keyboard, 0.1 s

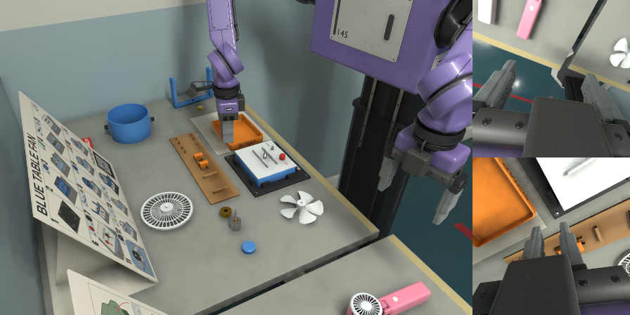R -24 592 866, 1 100 -1, 14 -1 -99, 25. L 302 461 483, 0 100 0, -64 0 77, 94. Base. Camera 668, 0 61 79, 100 0 0

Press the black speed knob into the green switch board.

R> a20 f3 w8 e1
